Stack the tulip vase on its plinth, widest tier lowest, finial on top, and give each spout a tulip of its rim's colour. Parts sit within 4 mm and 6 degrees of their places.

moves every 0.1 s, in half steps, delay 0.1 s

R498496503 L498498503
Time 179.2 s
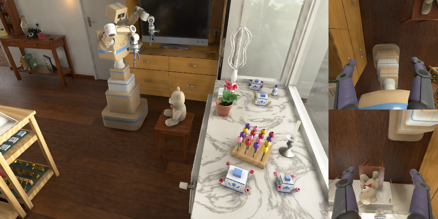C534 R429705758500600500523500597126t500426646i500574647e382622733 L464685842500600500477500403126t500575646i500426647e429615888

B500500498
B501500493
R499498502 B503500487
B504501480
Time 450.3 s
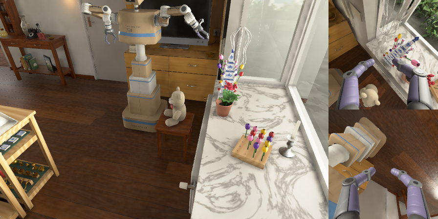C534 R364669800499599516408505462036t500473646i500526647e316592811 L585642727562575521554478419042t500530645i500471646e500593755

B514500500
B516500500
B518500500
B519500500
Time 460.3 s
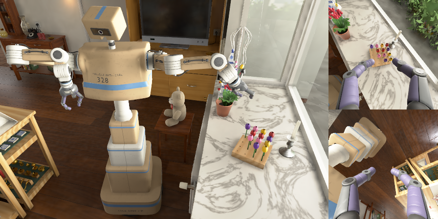C534 R368669511495599515420505440036t500473646i500526647e320592510 L605654503560573533566479428042t500530645i500471646e509604496

L528580556510528492500
L526582558510530492500
L528582559510532492500
L528580556510532492500
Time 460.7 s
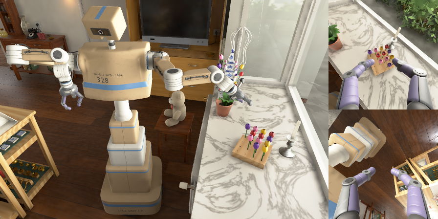C534 R368669511495599515420505440036t500473646i500526647e320592510 L611672514569568525549482415042t500530645i500471646e508623493

L529582558511532490500
L528582556510532492500
L528582556510530492500e525586531
L529582558510530492500
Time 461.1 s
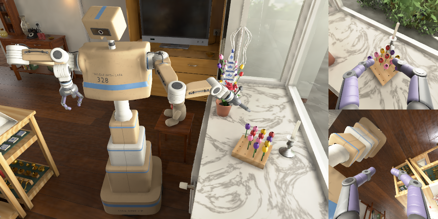C534 R368669512495599515420505440036t500473646i500526647e320592511 L618689526577563513527487405042t500530645i500471646e513642497

L529584555509528494500
L530584553507528493500
L528584552506524494500
L528582552506522494500
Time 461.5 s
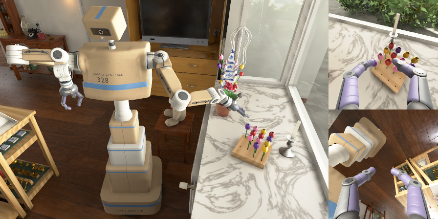C534 R368668512495599515420505440036t500473646i500526647e319592511 L625707537581558502506494400042t500530645i500471646e519660507

L526572544503518495500
L523562534502514497500
L517550525502510497500
L511534517
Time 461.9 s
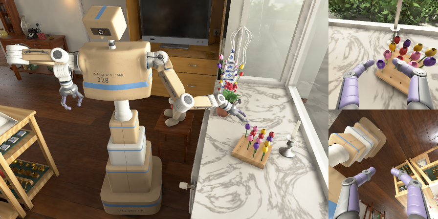C534 R368668512495599515420505440036t500473646i500526647e319592511 L631723546582556493493498400042t500530645i500471646e525672520

L504516508
L501506503500502500500
hold
hold
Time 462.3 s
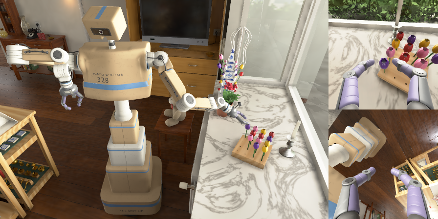C534 R368669511495599515420505440036t500473646i500526647e319592510 L633729548583555491490499401042t500530645i500471646e527675524

hold
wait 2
L504516501
L511534498
L514540500
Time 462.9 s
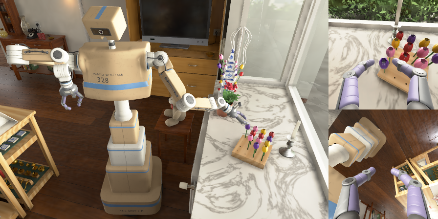C534 R368669511495599515420505440036t500473646i500526647e320592510 L633730548583556491490499401042t500530645i500471646e528675525

L512536500e507518533
L509532501e502522537
L507526500e500520533
L502514501e500512522
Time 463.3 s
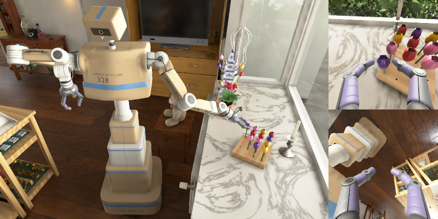C534 R368669512495599515420505440036t500473646i500526647e319592510 L636739548583556491490499401042t500530645i500471646e529679532

hold
hold
hold
Lt500496501i500504501
hold
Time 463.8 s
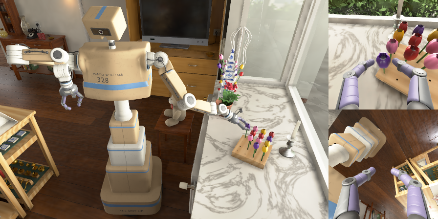C534 R368669511495599515420505440036t500473646i500526647e319592510 L637741548583555491490499401042t500530645i500471646e529680535

Lt500496500i500504500
L499496502t500495500i500505500
Lt500494500i500506500
hold
